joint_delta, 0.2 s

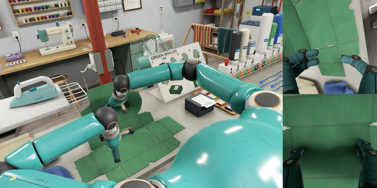R joints 116 39 -81 81 66 -76 -15, 667 -23 114, 53 -3 -85, 5 100 0, 126, tips 0 -75 146, 12 74 147, -12 74 147. L joints 100 68 -64 134 75 -80 65, 445 103 100, 33 -18 -92, -84 39 -38, 46, tips 0 32 129, 12 -31 130, -12 -31 130. Torso joints 396. Base. Camera -115 323 674, 73 -47 -49, -59 -80 -9

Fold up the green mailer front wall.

R501501501501500499500500t500500500i500500500m500500500 L519441470510479446646501t500500500i500500500m500500500 T499
